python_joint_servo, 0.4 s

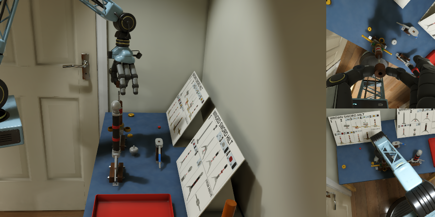R joints -27 17 -26 110 3 61 82, 600 29 303, -12 -8 -99, 13 -99 7, 25, tips 0 -26 158, 30 96 176, 0 21 160, -30 95 177. Torso joints 447. Camera 113 -1361 791, 42 82 -37, 90 -44 4
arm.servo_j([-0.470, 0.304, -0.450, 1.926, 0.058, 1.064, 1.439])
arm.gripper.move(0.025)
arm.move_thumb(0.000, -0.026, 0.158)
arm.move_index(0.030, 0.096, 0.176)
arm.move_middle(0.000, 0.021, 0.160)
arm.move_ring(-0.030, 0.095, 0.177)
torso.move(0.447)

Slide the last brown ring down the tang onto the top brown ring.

arm.servo_j([-0.467, 0.313, -0.448, 1.931, 0.063, 1.057, 1.436])
arm.gripper.move(0.010)
arm.move_thumb(0.000, -0.023, 0.157)
arm.move_index(0.030, 0.095, 0.176)
arm.move_middle(0.000, 0.016, 0.158)
arm.move_ring(-0.030, 0.094, 0.177)
